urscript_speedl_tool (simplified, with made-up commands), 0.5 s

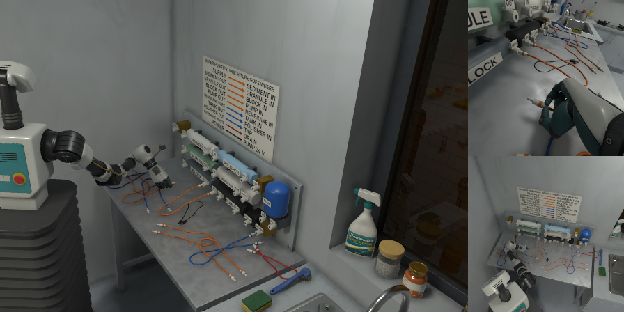R -286 1118 1898, 35 91 23, 54 0 -84, 0, tips 18 37 106, 19 54 108, 6 45 63, -10 42 56, -22 42 51. Base. Camera 1970, 2 44 90, 100 -5 0

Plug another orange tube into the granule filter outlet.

speedl(in_tool([0.020, -0.029, -0.111, 0.21, 0.16, 0.11]), a=5)
rq_move(255)
set_thumb([0.000, 0.000, 0.000])
set_index([0.000, 0.000, 0.000])
set_middle([0.000, 0.000, 0.000])
set_ring([0.000, 0.000, 0.000])
set_little([0.000, 0.000, 0.000])
set_base([0.000, 0.000, 0.000])
